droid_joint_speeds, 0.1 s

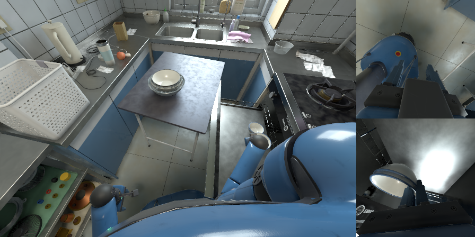R joints 52 -7 114 -1 -71 -37, 349 -567 209, 35 -48 -80, 33 87 -37, 10. L joints 2 -34 139 0 -104 73, 230 222 197, 2 0 -100, 97 -26 2, 60. Torso joints 445. Base. Head -15 53. Camera 102 -19 947, 58 -16 -80, -26 -97 0

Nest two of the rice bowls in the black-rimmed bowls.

[-0.52, -0.06, 0.52, -0.12, -0.44, 0.19, 1.00, 0.00, 0.00, 0.00, 0.00, 0.00, 0.00, 0.36, 0.000, 0.000, 0.000, 0.00, 0.00, 0.00]
